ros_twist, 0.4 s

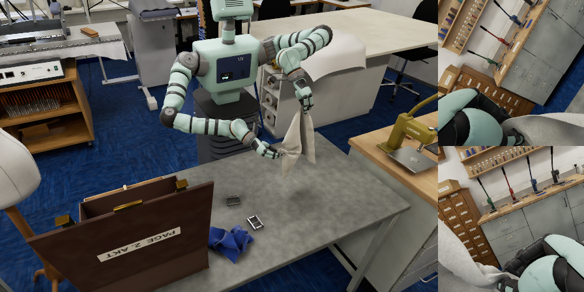R 574 -26 214, 38 85 -38, 91 -41 -1, 0, tips 14 39 102, 18 48 106, 6 41 104. L 576 71 398, 17 21 -96, -99 4 -17, 0, tips 13 -41 104, 19 -44 106, 4 -34 102. Base. Camera 1308 -578 935, -74 30 -61, 38 92 -2

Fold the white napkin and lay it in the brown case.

right_twist: {linear: {x: 0.000, y: 0.000, z: 0.000}, angular: {x: 0.00, y: 0.00, z: 0.00}}
right_gripper: {position: 0.052}
right_thumb: {thumb_x: -0.012, thumb_y: -0.153, thumb_z: 0.047}
right_index: {index_x: 0.004, index_y: 0.123, index_z: 0.029}
right_middle: {middle_x: -0.002, middle_y: 0.090, middle_z: 0.016}
left_twist: {linear: {x: 0.000, y: 0.000, z: 0.000}, angular: {x: 0.00, y: 0.00, z: 0.00}}
left_gripper: {position: 0.000}
left_thumb: {thumb_x: 0.000, thumb_y: 0.000, thumb_z: 0.000}
left_index: {index_x: 0.000, index_y: 0.000, index_z: 0.000}
left_middle: {middle_x: 0.000, middle_y: 0.000, middle_z: 0.000}
cmd_vel: {linear: {x: 0.000, y: 0.000}, angular: {z: 0.000}}
